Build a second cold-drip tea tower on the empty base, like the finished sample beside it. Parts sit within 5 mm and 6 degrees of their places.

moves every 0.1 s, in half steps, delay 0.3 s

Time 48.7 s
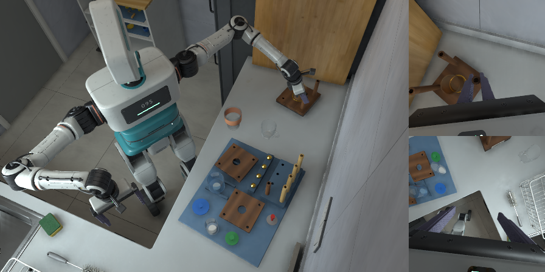C558 R403780347500600500416500445128e330725362 L598838506542591501504500400019e514751550

hold
L500504500500500502517
hold
hold
hold
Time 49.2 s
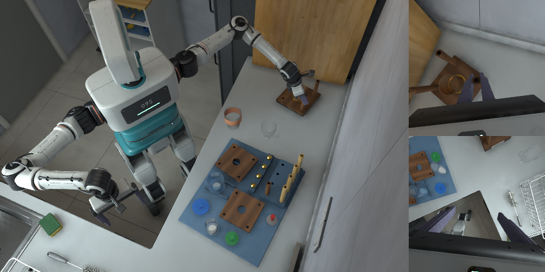C558 R403780347500600500416500445128e330725362 L598840506542591501504500400019e515751549

L500502500
hold
L496490499
L490476498
L480456499
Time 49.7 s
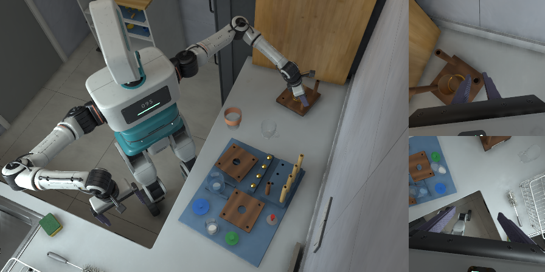C558 R403780347500600500416500445128e330725362 L598840506541591501504500400036e515751549

L470434499e469506529
L465426492500502500506
L463432480500506500500
L456448459500510500500
L450464431500514500500
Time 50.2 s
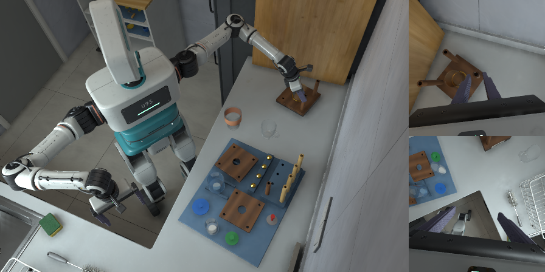C558 R403780347500600500416500445128e330725362 L593829506542591501504500400036e511751553

L449476413500518500500e517504484
L450484405500522500500
L453490403500524500500
L451494403500526500500
L451496403500526500500
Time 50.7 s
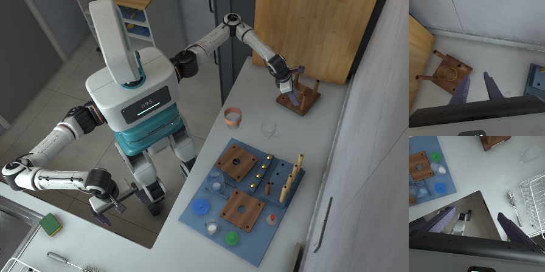C558 R403780347500600500416500445128e330725362 L580817489542591496491500400042e509752555

L453496403500526500500
L453496403500528502500
L451496403498530502500
L451496403498528500500
L451496401500528500500
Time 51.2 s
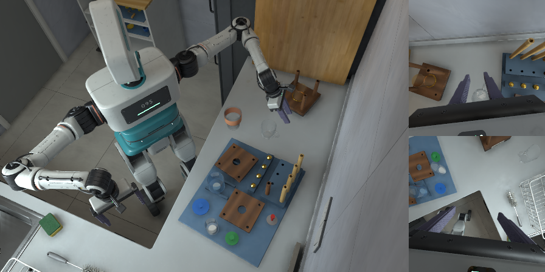C558 R403780347500600500416500445128e330725362 L567815463540590486467501406042e518750546

L451498401500528500500
L451498403500528502500
Re500500500 L451498403498528502500e528490425
L451498403498526500500
L453500403500524500500
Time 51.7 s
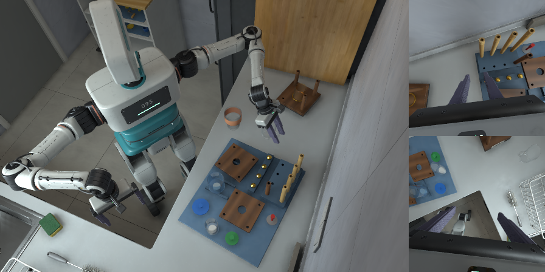C558 R403780347500600500416500445128e330725362 L553815436535591476443500418042e529750529

L453506403500522500500
L457510404500520500500
L462518407500516502500
L472524421498512502500
L486530445498510500500
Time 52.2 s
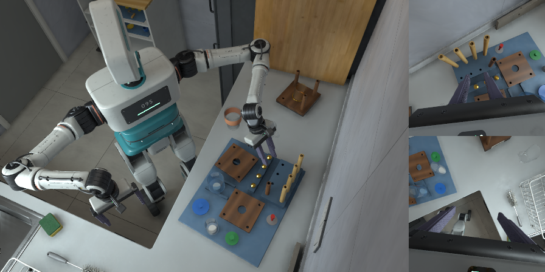C558 R403780347500600500416500445128e330725362 L540815409528591469425500433042e535748506

L497524469
L500512488
L500504498
hold
hold
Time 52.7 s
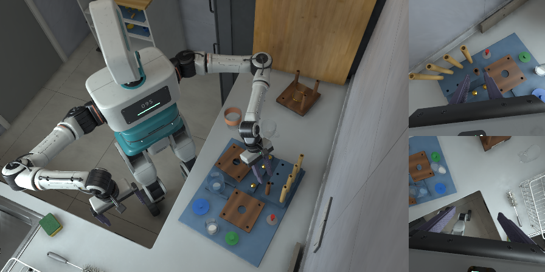C558 R403780347500600500416500445128e330725362 L535821393525591467420500440042e536750488

hold
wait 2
L505514495
L510532487
L515552480500502500500e497514479
L520562477e495520471
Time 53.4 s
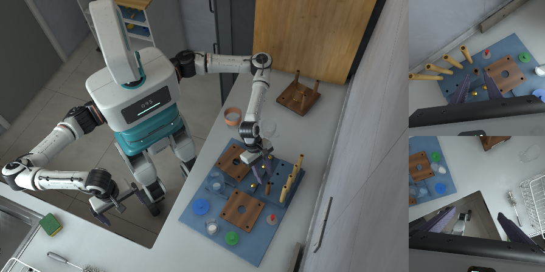C558 R403780347500600500416500445128e330725362 L535822393525591466420500440042e535751488

L518554478e494520473
L512540486
L505520493500500498500
hold
L500500500
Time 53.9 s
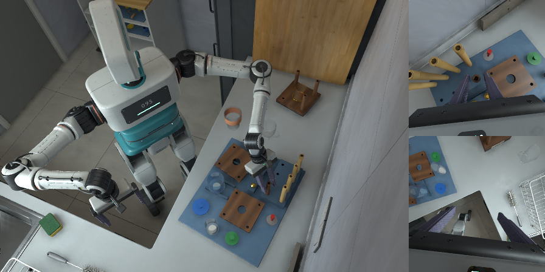C558 R403780347500600500416500445128e330725362 L539836388524591466419500441042e535755483

L500500500500500500460
L500500500500500500460
L500500500500500500460
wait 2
L500500500500500500479
L500498500
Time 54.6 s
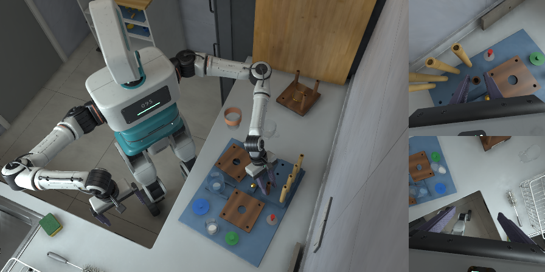C558 R403780347500600500416500445128e330725362 L540837387525591467419501441042e534756481

L500488500
L498474500
L500458500
L502450500
L500456500
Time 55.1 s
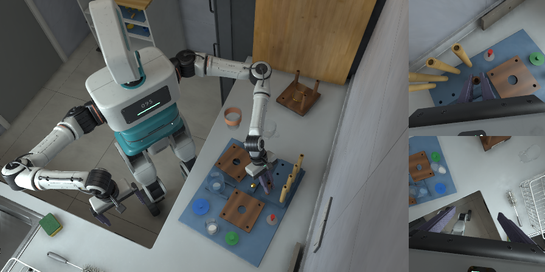C558 R403780347500600500416500445128e330725362 L540836387525591467419501441019e534756481

L498468500
L500484500
hold
L500500500
hold
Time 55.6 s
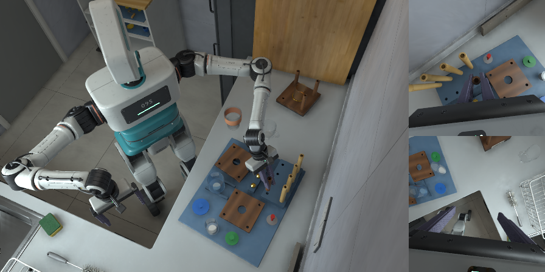C558 R403780347500600500416500445128e330725362 L539825387525591467419501441019e535751483

L502500502
L506498515500498500500
L511494532500494500500
L521488558500490500500
L528486579500486500500
L534486592500480502500
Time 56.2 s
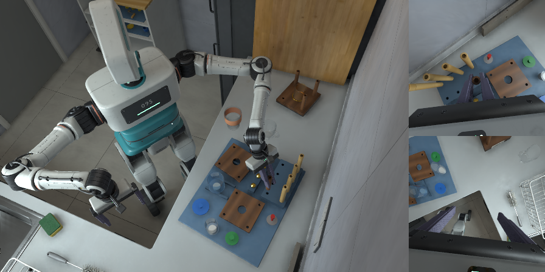C558 R403780347500600500416500445128e330725362 L540825388525591467420501440019e535751484

L535484599500478500500
L535484601500476500500
L535486601502474500500
L535486601502472500500
L535486601502470500500
